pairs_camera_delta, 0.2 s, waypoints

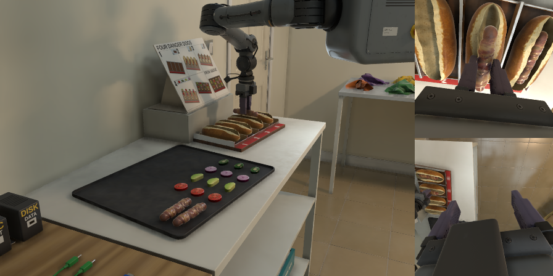R 588 -537 1607, 0 95 32, 97 7 -23, 94. L 167 -122 1725, 1 95 33, 58 -27 77, 26. Base. Camera 529, 0 -95 -32

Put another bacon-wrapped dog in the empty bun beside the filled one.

L: position x=+0 y=+8 z=+2 rotation rx=+0.8 ry=-0.5 rz=+1.4 grip=-2 | base forward=+0 left=+0 turn_left=+0.0
